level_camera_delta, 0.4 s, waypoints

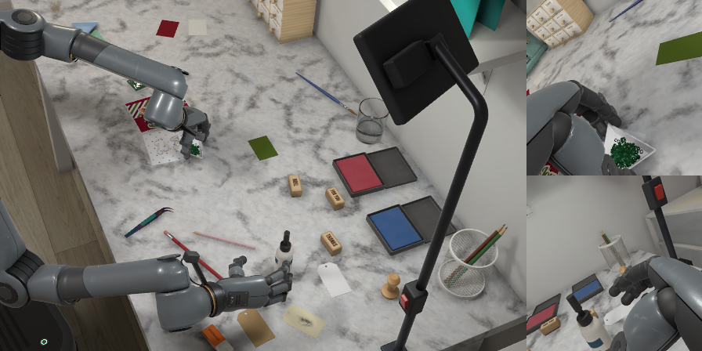R 68 1282 906, 29 44 85, 96 -9 -28, 72, tips 17 2 123, 28 91 125, 6 91 125, -17 91 121. L -96 1381 1330, 0 100 1, -41 1 -91, 52, tips 17 -12 124, 27 -80 125, 6 -81 124, -15 -75 121. Camera 2213, 4 74 67, 100 -5 0

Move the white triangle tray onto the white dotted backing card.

R510534510522516503501t500500500i500500500m500500500r500500500 L500508500500500500485t500496500i500502500m500502500r500500500
